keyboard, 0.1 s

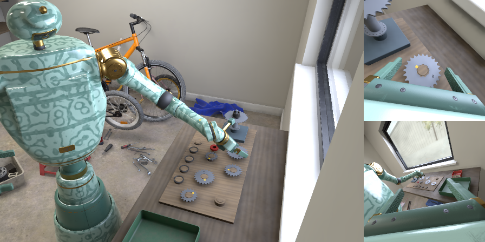R -483 568 603, 93 7 36, 34 19 -92, 110. L 260 864 1065, 65 68 32, 43 2 -90, 110. Base. Camera 919, 0 56 83, 100 0 0

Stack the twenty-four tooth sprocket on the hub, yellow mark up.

L> f3
